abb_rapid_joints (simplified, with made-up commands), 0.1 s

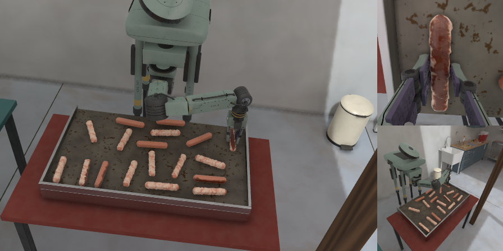R joints 3 109 -78 110 112 -94 105, 475 364 32, 0 0 -100, 7 -100 0, 28. Torso joints 568. Base. Camera 1789 153 1284, -74 0 -68, -8 99 9
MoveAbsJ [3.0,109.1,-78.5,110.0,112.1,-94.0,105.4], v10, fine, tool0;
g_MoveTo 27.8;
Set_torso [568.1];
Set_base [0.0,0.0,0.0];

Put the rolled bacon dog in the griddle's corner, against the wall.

MoveAbsJ [3.1,111.0,-76.0,106.8,114.5,-96.6,103.4], v300, fine, tool0;
g_MoveTo 25.6;
Set_torso [569.6];
Set_base [0.0,-0.1,0.0];
